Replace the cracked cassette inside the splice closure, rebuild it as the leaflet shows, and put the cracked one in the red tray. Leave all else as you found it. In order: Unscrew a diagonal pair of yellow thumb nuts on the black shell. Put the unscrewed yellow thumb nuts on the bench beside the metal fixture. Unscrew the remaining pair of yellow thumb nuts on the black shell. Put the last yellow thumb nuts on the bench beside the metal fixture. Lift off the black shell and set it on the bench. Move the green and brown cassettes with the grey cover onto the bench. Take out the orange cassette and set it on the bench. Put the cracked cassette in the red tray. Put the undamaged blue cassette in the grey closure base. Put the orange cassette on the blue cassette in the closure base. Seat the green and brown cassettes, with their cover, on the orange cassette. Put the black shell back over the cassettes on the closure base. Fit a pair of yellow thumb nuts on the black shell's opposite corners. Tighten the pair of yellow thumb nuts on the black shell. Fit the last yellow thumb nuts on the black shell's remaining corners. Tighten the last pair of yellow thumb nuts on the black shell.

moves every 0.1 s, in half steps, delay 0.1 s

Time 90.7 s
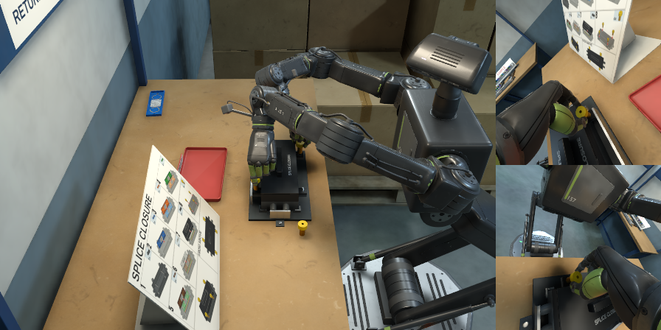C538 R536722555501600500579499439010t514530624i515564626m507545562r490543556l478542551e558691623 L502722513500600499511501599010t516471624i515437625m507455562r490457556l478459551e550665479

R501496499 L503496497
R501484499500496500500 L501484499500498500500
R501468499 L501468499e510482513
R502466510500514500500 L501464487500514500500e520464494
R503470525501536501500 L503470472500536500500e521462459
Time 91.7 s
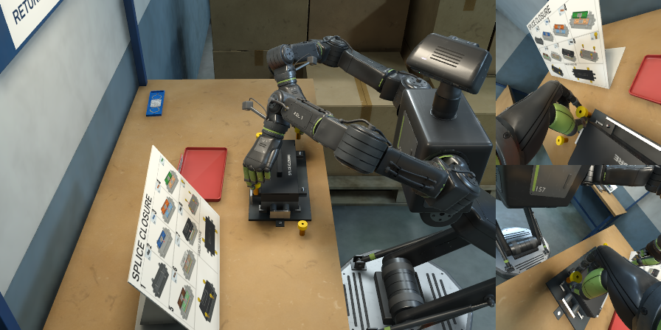C538 R536718570501600500522500402010t515530624i515564626m507545562r490543556l478542551e579690646 L502717498501600499573500568010t516471624i515437625m507455562r490457556l478459551e560658446

R501540557500588500500 L504542439500588500500
R499556550500580500500 L502558446500580500500
R502566541500570500500 L502566455500572500500e540558416
R503558525500546500500e547512521 L503560472500546500500e526540450
R503540511501520501500 L501542487500520500500e508528477
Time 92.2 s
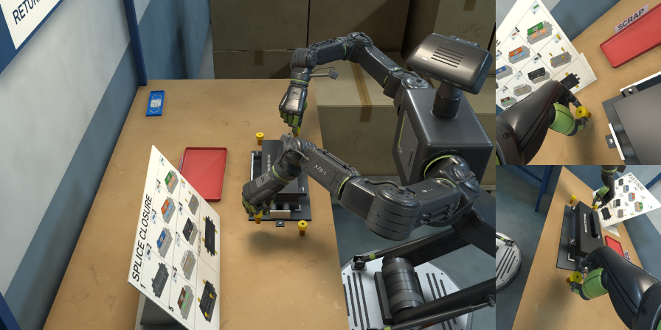C538 R537732583501600500450500413010t515530624i515564626m507545562r490543556l478542551e599695658 L502732484501600499600499500010t516471624i515437625m507455562r490457556l478459551e570673420

R500520503 L501522496500506500500t500486496
R500506500500500500500
hold
R503498500
hold
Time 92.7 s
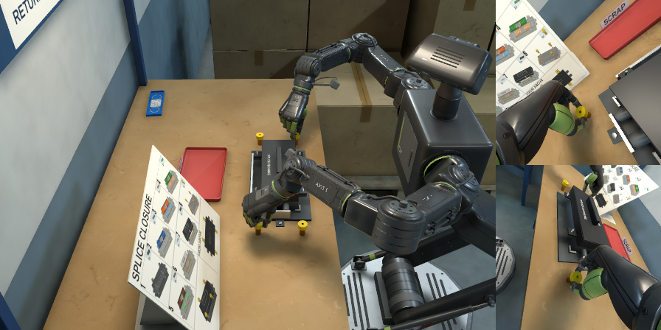C538 R536736584501600500446500416010t515530624i515564626m507545562r490543556l478542551e600696658 L503736483500600499600500495010t514471624i515437625m507455562r490457556l478459551e570675419

hold
hold
L500498500
hold
hold
Rt502511497i502488496 Lt502489498i502511497
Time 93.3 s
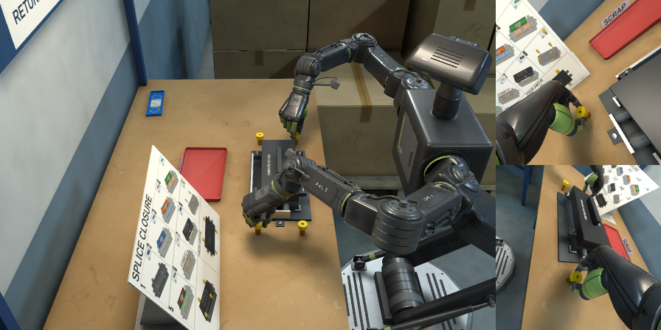C538 R537736584501600500447500416010t515530624i515564626m507545562r490543556l478542551e600696658 L502736483500600499600500495010t514471624i515437625m507455562r490457556l478459551e569675419

Rt501504499i501495499 Lt501496499i501504499
Rt500499500i500501500 Lt500501500i500499500
Rt499497500i500503500 Lt500503500i500497500
Rt500496500i500505500 Lt500504500i500495500
Rt500491500i500509500m500500502r500500503l500499501 Lt501508500i500491500m500500502r500501502l500501501
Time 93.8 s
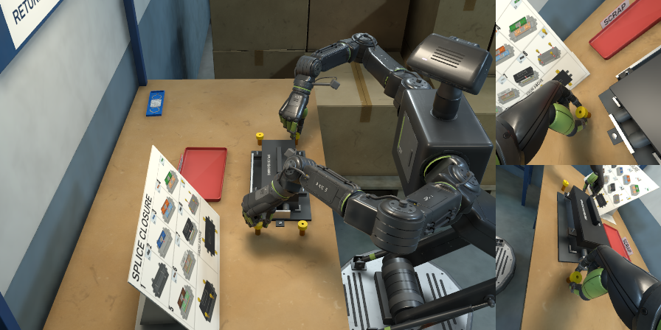C538 R537736584501600500447500416014t515527625i515566626m507545562r490543556l478542551e600696658 L502736483500600499600500495014t514474624i515435625m507455562r490457556l478459551e569675419

Rt500494500i500507500m500499506r500497506l501498505 Lt501505500i500493500m500502507r500502506l501502505
Ri500503500r500499504l500498504 Lm500502508r500502504l500501504
Rm499500506r500498506l501499506 Lm500501508r500501507l501501506
Rm499500506r500499505 Lm500500505r500501505
Rm500499505r500498503l501499504 Lm500499503r500501505l501501504
